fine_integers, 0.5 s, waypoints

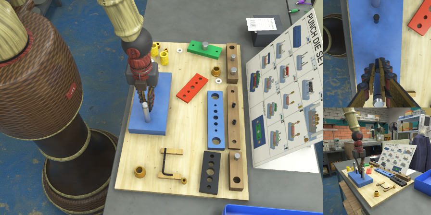R 472 29 967, 0 0 -100, 98 19 0, 9. Base. Camera 713 -472 1774, -19 51 -84, 96 28 -5
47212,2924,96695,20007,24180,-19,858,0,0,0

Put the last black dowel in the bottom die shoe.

47118,2925,96013,20000,24171,-11,0,21,-4,0
